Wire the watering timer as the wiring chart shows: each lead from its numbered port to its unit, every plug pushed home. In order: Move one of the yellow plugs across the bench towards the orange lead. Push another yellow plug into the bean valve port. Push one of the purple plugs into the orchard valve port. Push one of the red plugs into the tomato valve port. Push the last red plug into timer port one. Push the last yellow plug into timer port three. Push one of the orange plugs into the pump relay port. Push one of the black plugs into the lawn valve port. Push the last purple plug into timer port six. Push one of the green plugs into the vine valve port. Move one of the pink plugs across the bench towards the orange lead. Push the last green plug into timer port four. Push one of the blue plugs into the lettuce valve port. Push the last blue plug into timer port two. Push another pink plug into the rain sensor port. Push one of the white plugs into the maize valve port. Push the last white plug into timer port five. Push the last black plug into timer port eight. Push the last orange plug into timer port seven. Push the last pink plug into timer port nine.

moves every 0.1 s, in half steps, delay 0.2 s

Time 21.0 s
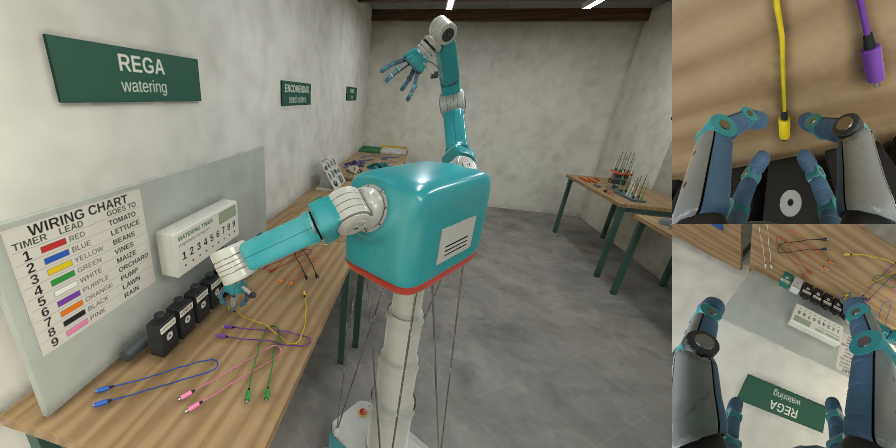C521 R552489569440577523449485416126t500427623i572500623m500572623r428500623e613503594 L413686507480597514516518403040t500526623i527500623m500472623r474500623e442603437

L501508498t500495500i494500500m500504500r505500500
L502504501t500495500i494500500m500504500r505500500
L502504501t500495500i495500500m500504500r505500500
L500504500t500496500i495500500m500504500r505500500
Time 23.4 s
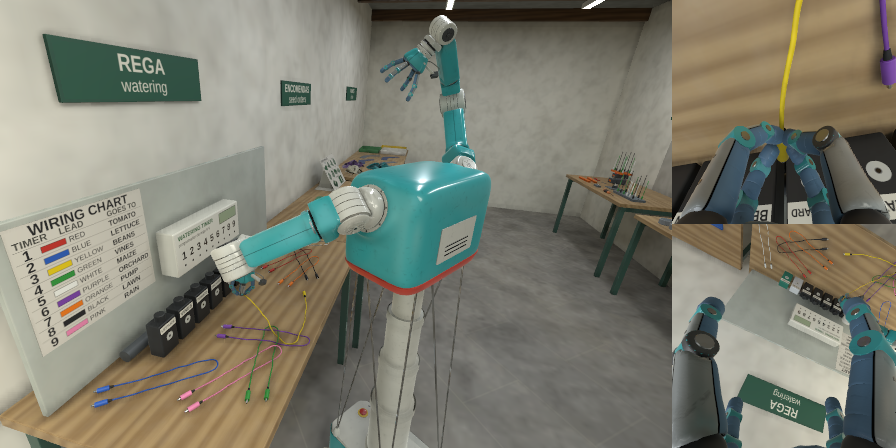C521 R552489569440577523449485416126t500427623i572500623m500572623r428500623e613503594 L423674516478597511530517406008t500506620i508500621m500485623r488500623e441603444

L469506568500478500500
L444510552
L440512533t500487492i478500485m500525484r527500482
L450510518t500485490i476500482m500528481r530500479
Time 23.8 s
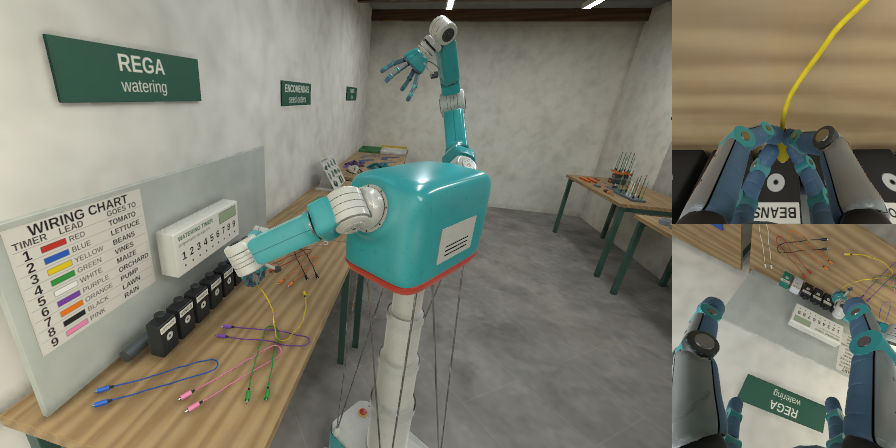C521 R552489569440577523448485416126t500427623i572500623m500572623r428500623e613503594 L423675531477597505550516415008t500506620i508500621m500485623r488500623e445605461

R502496497 L465504510t500483488i473500479m500531478r532500475
L481500504t500484488i474500480m500529479r531500476
L494498501502498501500t500488492i479500486m500524485r526500483
hold
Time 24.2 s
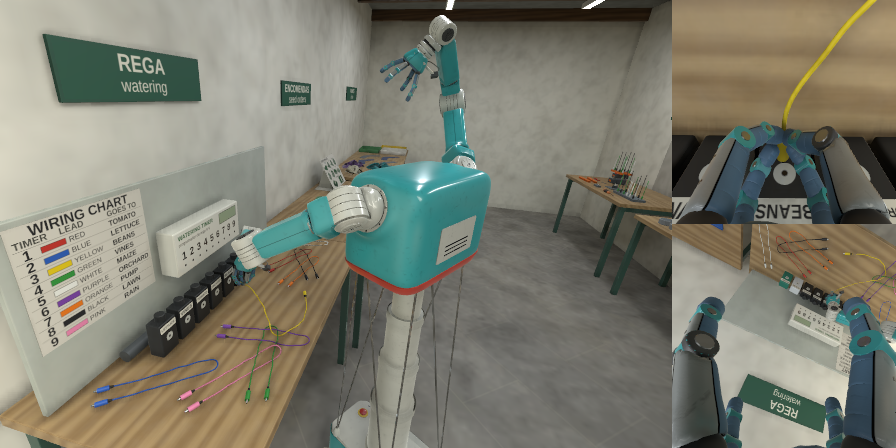C521 R552489569440577523448485416126t500427623i572500623m500572623r428500623e613503594 L413678535477597505550516415008t500506621i508500621m500485623r488500623e446605466

L501496498
hold
L496490499498500496500
L490484501498498492500
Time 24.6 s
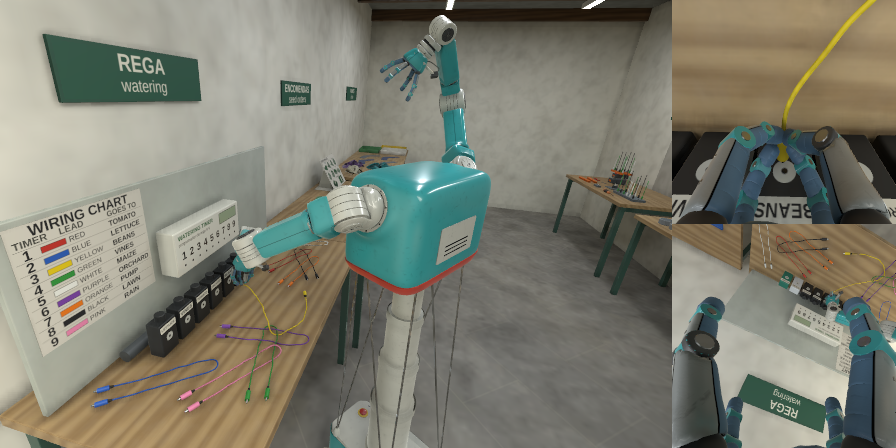C521 R552489569440577523449485416126t500427623i572500623m500572623r428500623e613503594 L413678535477597506551517416008t500506621i508500621m500485623r488500624e446605466

L487486501
L488494500499498497500
L489496502
L488496504
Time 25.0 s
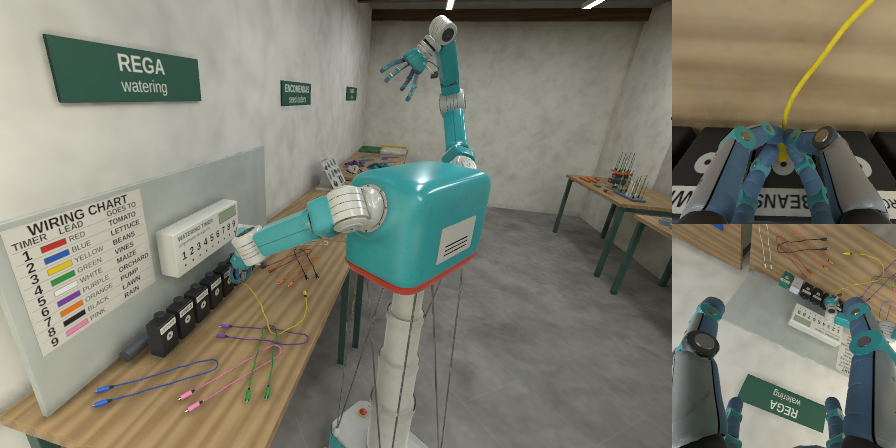C521 R552489569440577523449485416126t500427623i572500623m500572623r428500623e613503594 L411676535481598505552514416008t500506621i508500621m500485623r488500624e446603468

L486496503
L486496503t500486490i476500483m500527482r529500479
L483496503t500484489i474500480m500530479r531500476
L481496504t500482487i471500477m500532476r534500473
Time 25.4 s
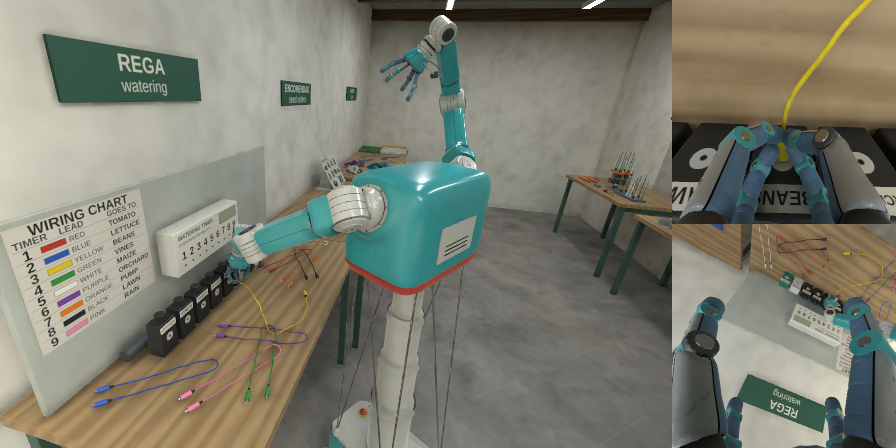C521 R552489569440577523449485416126t500427623i572500623m500572623r428500623e613503594 L409676535482598504553513416008t500506621i508500622m500485623r488500624e446603471

hold
Lt500482486i471500476
L492496502
L498494499
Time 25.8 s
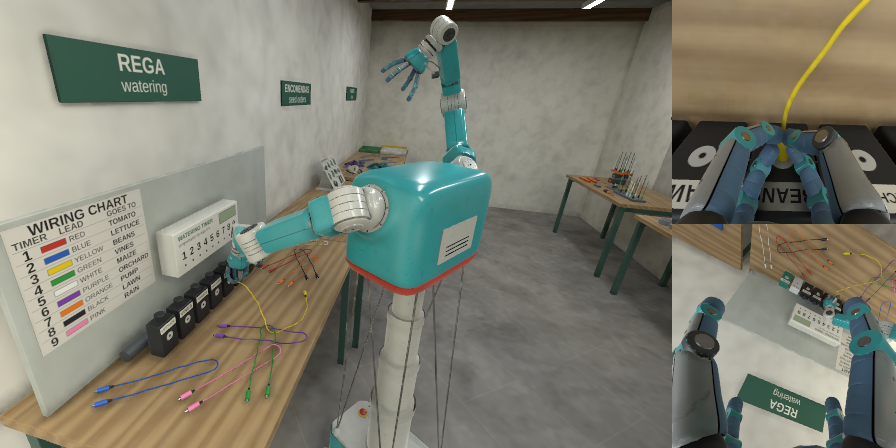C521 R552489569440577523449485416126t500427623i572500623m500572623r428500623e613503594 L408676535481598504552513416008t500506621i508500622m500485623r488500624e447603471

L501494498
L503496499
hold
hold
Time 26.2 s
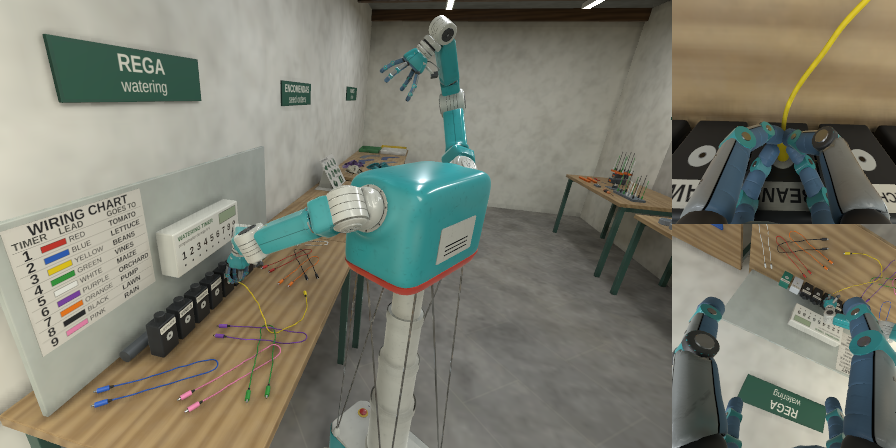C521 R551489569440577523448485416126t500427623i572500623m500572623r428500623e613503594 L408676535481598504553514416008t500506621i508500621m500485623r488500624e446603470

hold
Lt500483488i473500479m500530478r532500475
Lt500488492i479500486m500524485r526500482
L504494498
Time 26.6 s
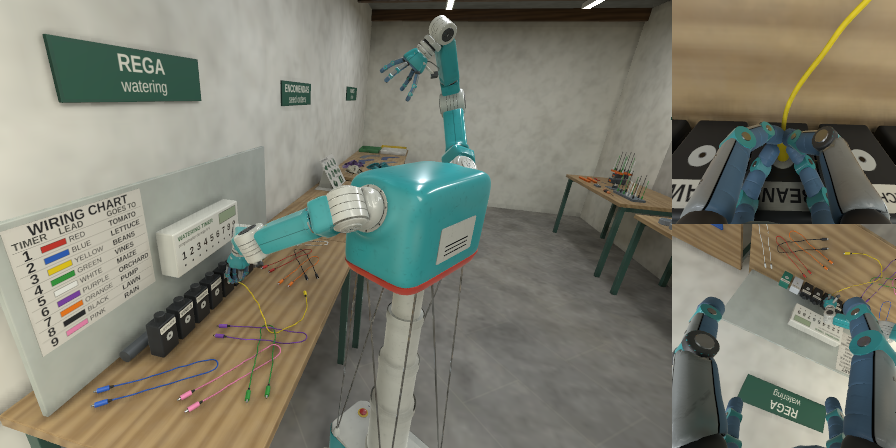C521 R552489569440577523449485416126t500427623i572500623m500572623r428500623e613503594 L408676535481598504553514416008t500506621i508500621m500485623r488500624e446603470

L506494499
Lt500486490i476500483m500527482r529500479
Lt500484489i474500480m500530479r532500476
Lt500482486i471500476m500532475r534500472
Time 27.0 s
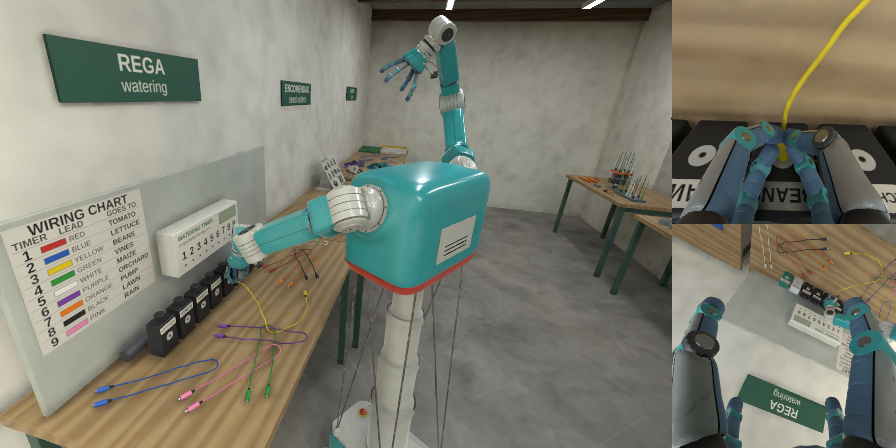C521 R551489569440577523449485416126t500427623i572500623m500572623r428500623e613503594 L408676535481598504553514416008t500506621i508500622m500485623r488500624e446603470

hold
L503496499
L500496500499500502500
L497496501499500504500t500483488i473500479m500530478r532500475
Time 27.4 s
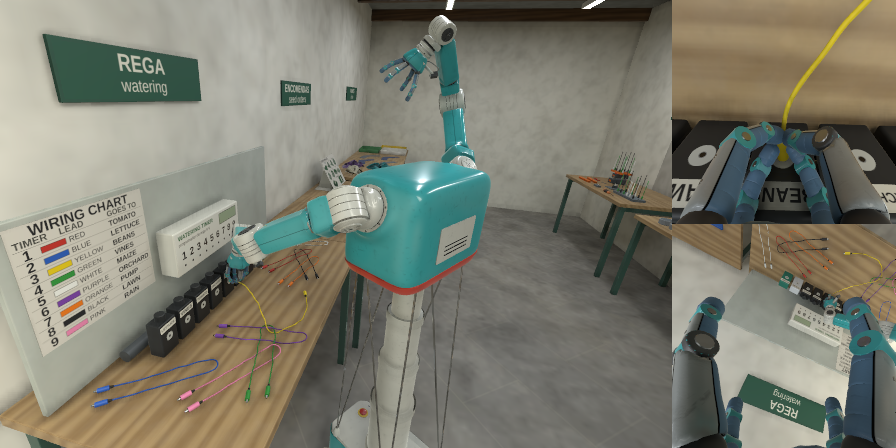C521 R551489569440577523449485416126t500427623i572500623m500572623r428500623e613503594 L408676535481598504553514416008t500506621i508500621m500485623r488500624e446603470

L492496502501500506500t500488492i479500485m500524484r526500482
L486496503503500507500t500487491i478500484m500526483r528500480
L481496504t500485489i475500481m500528480r530500477
L481494504t500483487i472500478m500531477r533500474
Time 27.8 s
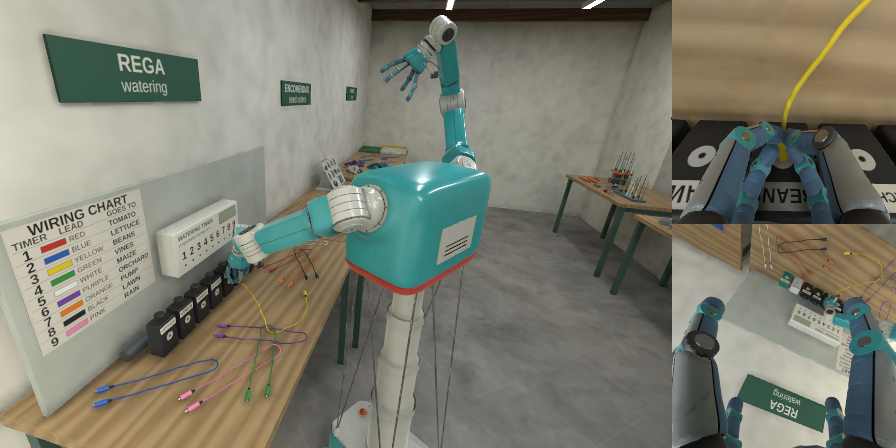C521 R552489569440577523449485416126t500427623i572500623m500572623r428500623e613503594 L408677536478598504552516416008t500506621i508500622m500485623r488500624e447603470

Lt500482486i471500476m500532475r534500472
L486494503
L492494502
L497494501
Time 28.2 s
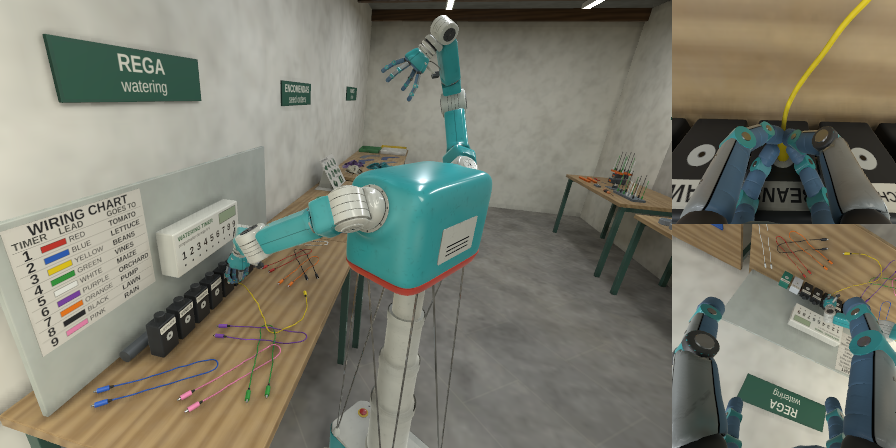C521 R552489569440577523449485416126t500427623i572500623m500572623r428500623e613503594 L407677536477597505552516416008t500506621i508500621m500485623r488500624e447603470

L498494499
L500494500
hold
hold
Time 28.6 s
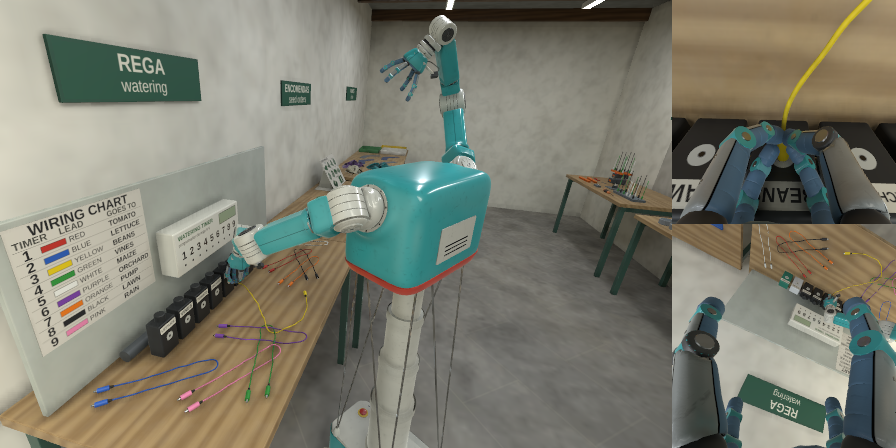C521 R552489569440577523449485416126t500427623i572500623m500572623r428500623e613503594 L408677536477597505552516416008t500506621i508500621m500485623r488500624e446604469

Lt500484488i474500479m500530478r531500475
Lt500498496i490500491m500515489r515500488
Lt500517502i513500500m500494498r492500498
Lt500523503i523500502m500484500r481500500
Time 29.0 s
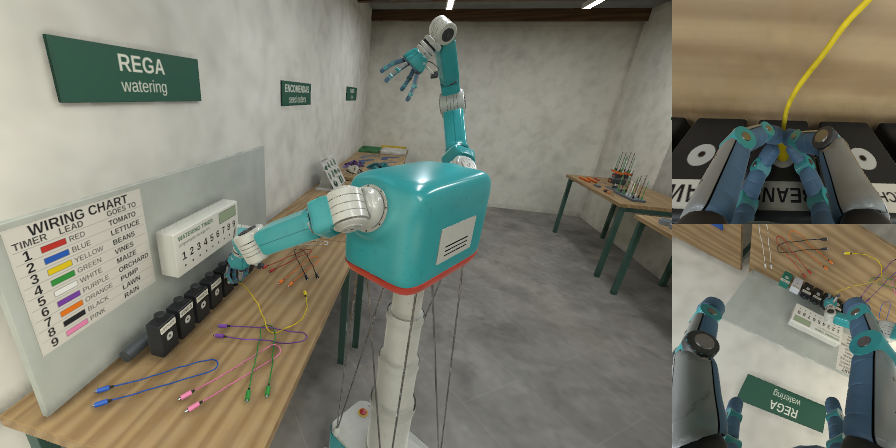C521 R552489569440577523449485416126t500427623i572500623m500572623r428500623e613503594 L408677536477597505552516416008t500506621i508500621m500485623r488500624e446604470

Lt500523503i525500503m500482500r480500500
Lt500514501i516500502m500480502r485500501
Lt500505500i506500500m500482501r494500500
Li501500500m500484501
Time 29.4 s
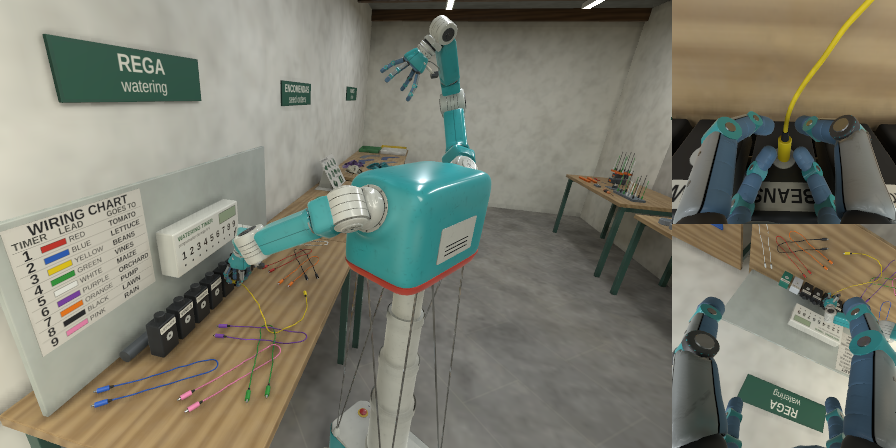C521 R552489569440577523449485416126t500427623i572500623m500572623r428500623e613503594 L409677536477597505552517416038t500528623i528500623m500477622r472500623e446604469

Lm500485500
L490492501m500486500
L498484499e492488497
L512470493m500487501
